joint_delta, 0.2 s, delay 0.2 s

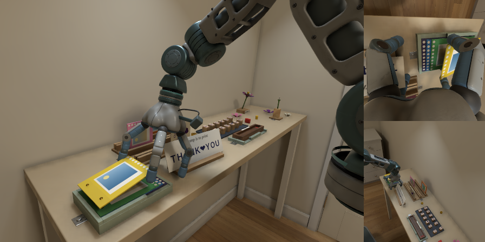R joints -20 36 29 104 -26 45 -31, 615 55 851, 7 30 -95, 83 51 22, 134, tips 0 -74 158, 79 0 157, 0 79 157, -74 0 158. Torso joints 540. Base. Camera 330 420 1106, 48 -83 -29, -86 -51 4

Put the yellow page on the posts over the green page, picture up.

R497498503502509496496486t500500500i451500497m500451497r500500500
